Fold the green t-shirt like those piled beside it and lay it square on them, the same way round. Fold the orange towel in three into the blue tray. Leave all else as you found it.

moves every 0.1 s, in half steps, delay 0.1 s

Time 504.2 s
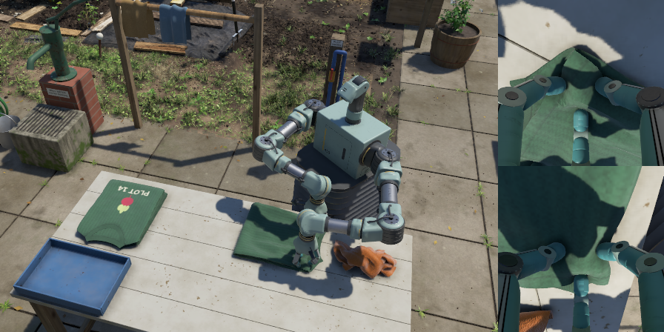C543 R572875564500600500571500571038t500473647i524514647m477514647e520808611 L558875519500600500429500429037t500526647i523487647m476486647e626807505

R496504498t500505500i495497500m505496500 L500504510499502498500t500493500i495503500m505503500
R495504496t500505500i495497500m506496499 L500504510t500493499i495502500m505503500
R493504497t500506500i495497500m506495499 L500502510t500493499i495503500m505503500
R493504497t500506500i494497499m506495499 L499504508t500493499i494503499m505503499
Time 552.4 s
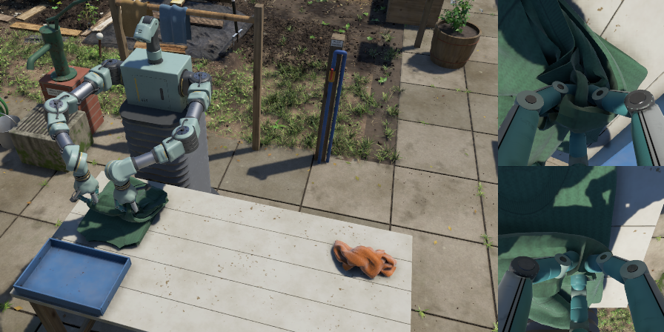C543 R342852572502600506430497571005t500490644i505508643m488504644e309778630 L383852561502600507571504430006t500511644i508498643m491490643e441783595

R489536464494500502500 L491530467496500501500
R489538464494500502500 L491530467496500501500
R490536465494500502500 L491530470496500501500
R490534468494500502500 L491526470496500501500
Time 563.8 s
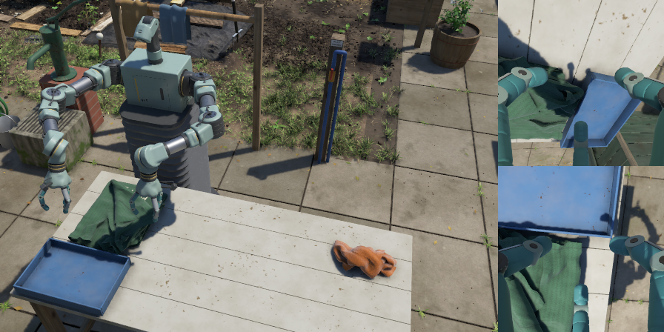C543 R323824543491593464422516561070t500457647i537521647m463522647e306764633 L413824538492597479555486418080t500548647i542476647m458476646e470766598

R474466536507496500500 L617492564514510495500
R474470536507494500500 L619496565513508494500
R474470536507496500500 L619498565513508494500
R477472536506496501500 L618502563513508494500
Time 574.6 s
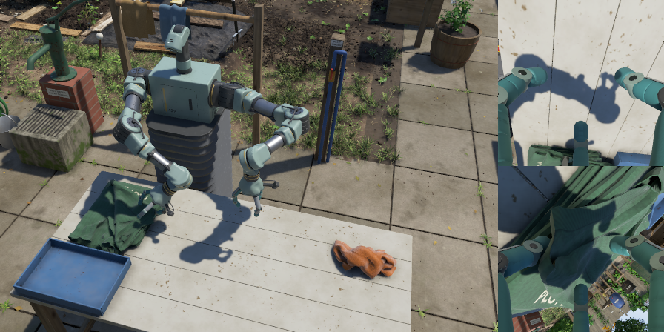C543 R395858567431572490429430493070t500457647i537521647m463522647e384778603 L506826547500600499542500409080t500548647i542476647m458476646e550766604

R482488498
R480490499
R480490499
R480492499
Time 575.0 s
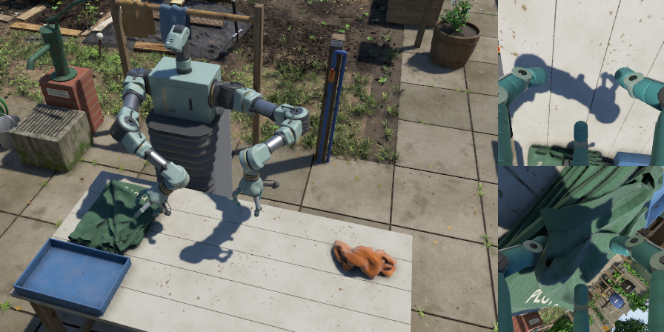C543 R392856566431572490429430493070t500457647i537521647m463522647e381776603 L506826547500600499542500409080t500548647i542476647m458476646e550766604

R482492498
R484494499
R488494501
hold
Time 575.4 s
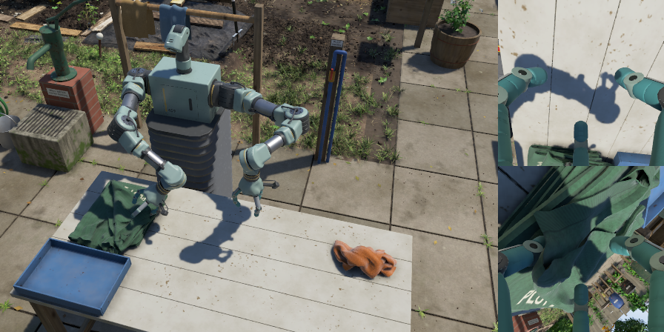C543 R390855566431572490429430493070t500457647i537521647m463522647e380775603 L506826547500600499542500409080t500548647i542476647m458476646e550766604

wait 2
R500498503t500504500i496498500m504498500
R500500503t500505500m504497500
R501502502t500505500i495497500m504497500
R502502503t500505500i495497500m504497500
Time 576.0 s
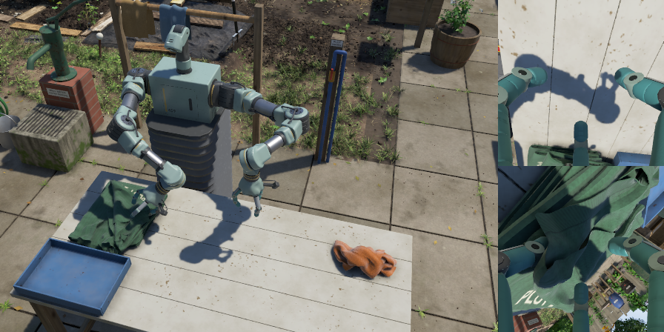C543 R390855566431572490429430493064t500460647i535520647m465520647e379775603 L506826547500600499542500409080t500548647i542476647m458476646e550766604

R502502503t500505500i495497500m505497500
R501502504t500505500i495497500m505498500
R501502504t500505500i495497500m505498500
R501502504t500505500i495497500m505497500
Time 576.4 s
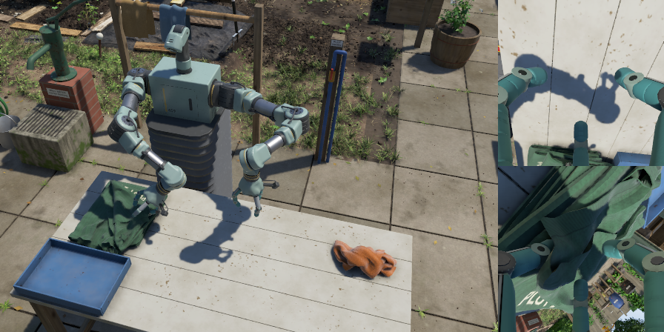C543 R390856566431572490429430493052t500466647i529517647m471517647e380776603 L506826547500600499542500409080t500548647i542476647m458476646e550766604

R502502503t500505500i495497500m504497500
R501502502t500505500i495497500m504497500
R501502502t500505500i495497500m504497500
R502502503t500505500i495497500m505498500
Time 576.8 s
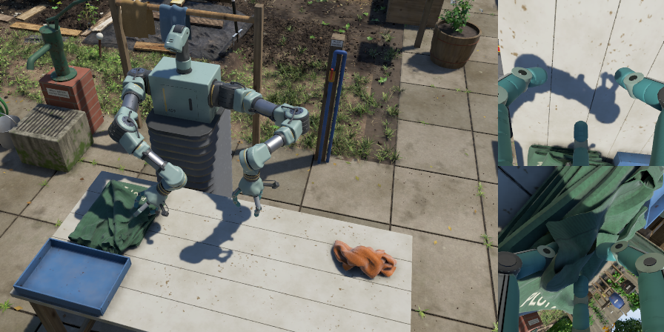C543 R391857566431572490429430493039t500472647i523513647m476514647e380777603 L506826547500600499542500409080t500548647i542476647m458476646e550766604

R502502503t500505500i495497500m505498500
R502502503t500505500i495497500m505497500
R501502504t500505500i495497500m505497500
R501502504500498500500t500505500i495497500m505497500
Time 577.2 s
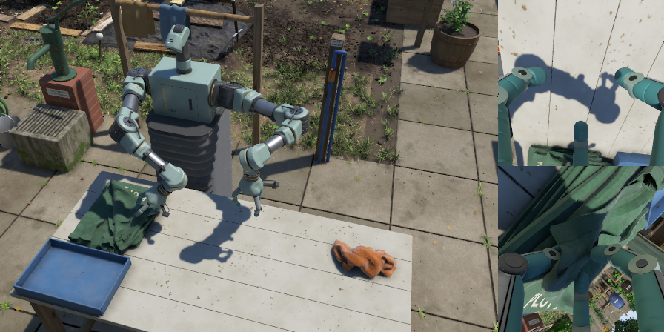C543 R391858566431572490429430493027t500478647i517510647m481511647e381777603 L506826547500600499542500409080t500548647i542476647m458476646e550766604

R501502504t500505500i495497500m505497500
R502502503t500505500i495497500m505497500
R502502503t500506500i495497500m505497500
R501502502t500506499i494497499m505497499
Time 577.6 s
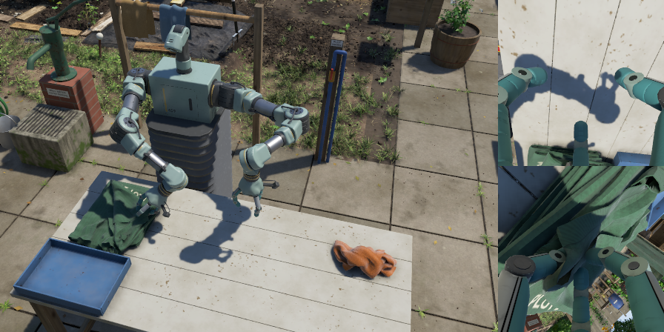C543 R392858566431572489429430492015t500484647i512507647m486508647e381778603 L506826547500600499542500409080t500548647i542476647m458476646e550766604

R501502502t500506499i494497499m506497499
R500502503t500506499i494496499m506496499
Rt500504499i494495499
Rt500501499i493495499m506495499
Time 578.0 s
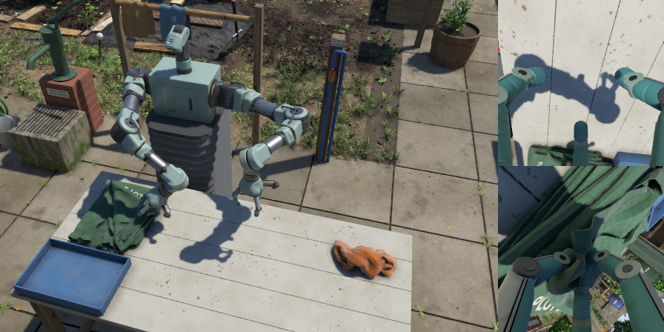C543 R392859566431572489429430492006t500488648i508506648m491506648e382779603 L506826547500600499542500409080t500548647i542476647m458476646e550766604

R500498503i493494498m507495499
Ri497497498
Rt500504498i495496497m504497498
Rt500517491i480487485m518489486
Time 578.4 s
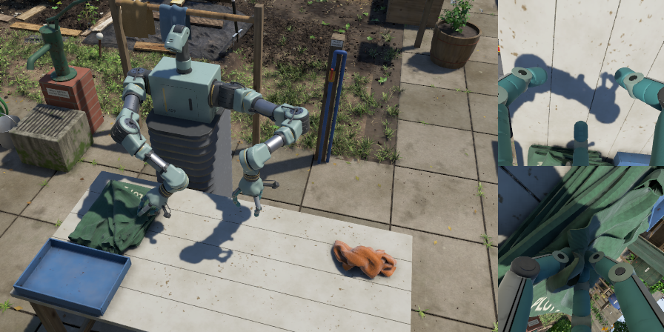C543 R393859566431572489429430492003t500485648i505504649m494504649e382779603 L506826547500600499542500409080t500548647i542476647m458476646e550766604

Rt500528483i466480470m531481471
Rt500536475i459476455m539477457
Rt500535475
Rm538477458
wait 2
R497494502500500497500
R494490502501500494500
R487486499501500492500
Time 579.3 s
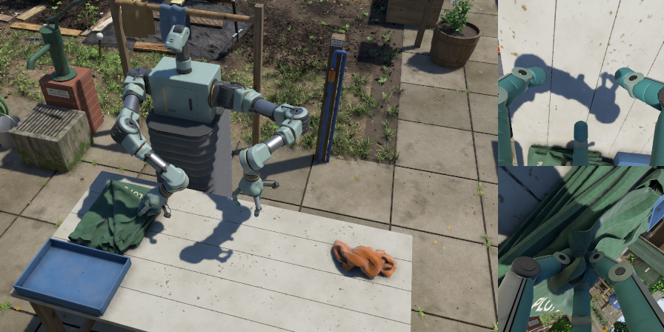C543 R393859566431572489428431492001t500487647i504503648m495504648e382779603 L506826547500600499542500409080t500548647i542476647m458476646e550766604

R483480497504498488500
R478474496504498485500
R474468494506498481500
R471466494507498478500
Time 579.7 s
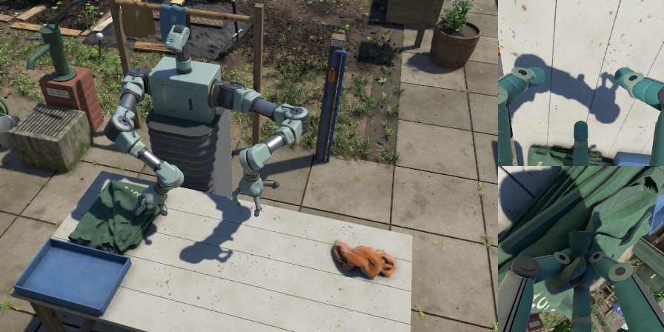C543 R390856565437577490424436490001t500487647i504503648m495504648e376776603 L506826547500600499542500409080t500548647i542476647m458476646e550766604

R468464493507498475500
R467464491507498475500e428488509
R464466491507498475500
R465468493507498475500
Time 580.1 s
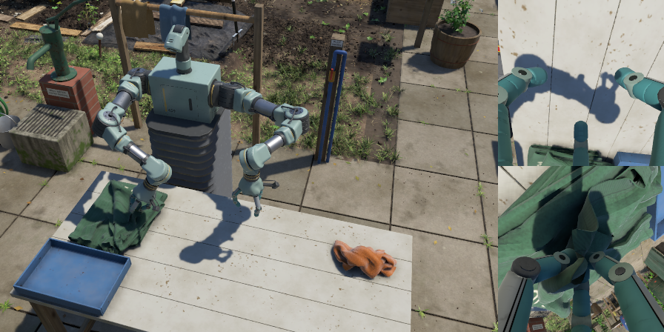C543 R385851564448585492416447487001t500487647i504503648m495504648e365772605 L506826547500600499542500409080t500548647i542476647m458476646e550766604

R465470493505498477500
R465470493505496477500
R463472492505496477500
R460472492506494474500
